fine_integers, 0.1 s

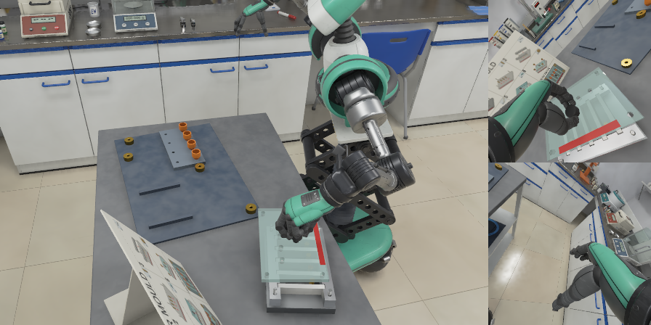R 390 -308 207, 0 0 -100, 100 0 0, 96, tips 15 -12 123, 21 106 124, 4 106 125, -13 107 122, -28 104 102. L 274 699 129, 1 -1 -100, -100 -5 -1, 20, tips 16 -28 124, 23 -63 125, 7 -63 125, -9 -41 58, -19 -35 58. Base. Camera 398 1368 844, 0 -79 -61, -100 -2 3
38993,-30779,20657,-22217,-22211,18,9600,1497,-1204,12306,2111,10565,12424,396,10633,12532,-1253,10668,12163,-2813,10436,10223,27436,69861,12857,-22742,21661,-132,2001,1552,-2810,12420,2338,-6278,12544,682,-6344,12512,-949,-4086,5843,-1886,-3528,5804,0,0,0

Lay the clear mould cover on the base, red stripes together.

39005,-30865,20643,-22223,-22210,11,9600,1492,-1200,12307,2112,10562,12425,393,10631,12533,-1256,10666,12164,-2815,10434,10224,25386,71030,12021,-22510,21851,-55,458,1774,-5275,11595,2139,-5040,12123,609,-5136,11991,-974,-4011,5861,-1794,-3543,5844,1,-6,-1
